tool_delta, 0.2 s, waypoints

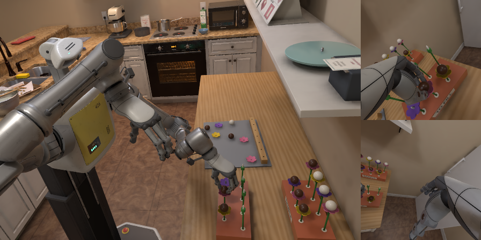R -125 428 576, 0 100 0, 81 0 -59, 104, tips 9 -10 133, 25 112 135, 7 113 135, -11 113 131. L 91 824 773, 1 100 0, -87 1 49, 21, tips 15 -31 134, 26 -68 135, 6 -67 135, -11 -47 60. Base. Camera 1776, -6 53 85, 99 11 0

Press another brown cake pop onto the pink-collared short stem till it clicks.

R500501501500500500500t500500500i500500500 L500500500500500500485t501487497i499505498m500506498r500500500 B500500500
